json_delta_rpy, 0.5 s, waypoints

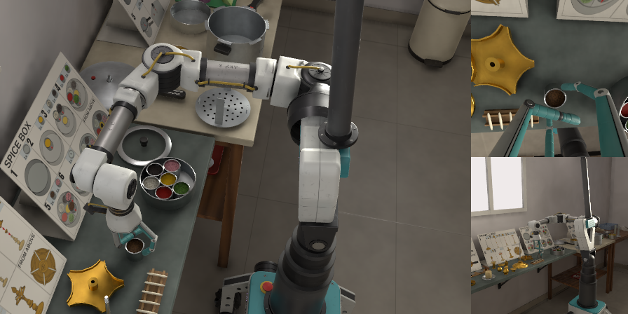R 479 130 39, -5 -7 -100, -56 -83 9, 70, tips 0 53 155, 31 18 199, -31 17 199. Camera 246 1029 1479, 0 -66 -76, -99 -9 8

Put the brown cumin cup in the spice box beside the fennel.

{"arm": {"position": {"x": 0.0, "y": -0.2, "z": 0.0}, "grip": 0.29, "thumb": {"thumb_x": 0.0, "thumb_y": 0.1, "thumb_z": -0.2}, "index": {"index_x": -12.2, "index_y": -6.7, "index_z": -0.6}, "middle": {"middle_x": 12.1, "middle_y": -5.7, "middle_z": -0.6}}}
